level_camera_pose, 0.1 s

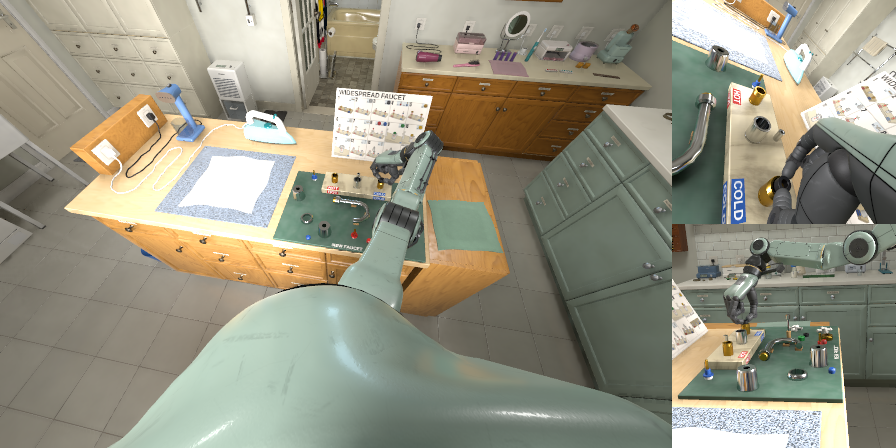R 194 685 681, 0 100 0, -70 0 72, 6, tips 22 38 129, 24 72 131, 8 54 78, -14 50 70. Camera 762, 0 83 56, 100 0 0
R549671420500600500430500572006t500500500i500500500m500500500r500500500

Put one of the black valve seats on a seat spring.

R549672420500600500430500572000t500504499i501496499r500499501
